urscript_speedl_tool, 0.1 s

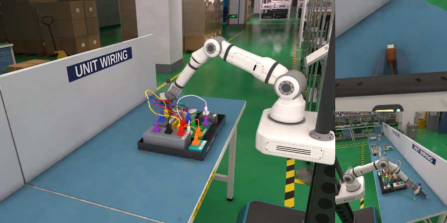R -52 621 1765, -34 57 75, 91 0 42, 18. Base. Camera 636, -1 37 93, 100 4 0

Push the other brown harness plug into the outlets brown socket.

speedl(in_tool([0.065, -0.008, -0.166, -0.24, 0.05, 0.14]), a=5)
rq_move(255)
set_base([0.000, 0.000, 0.00])
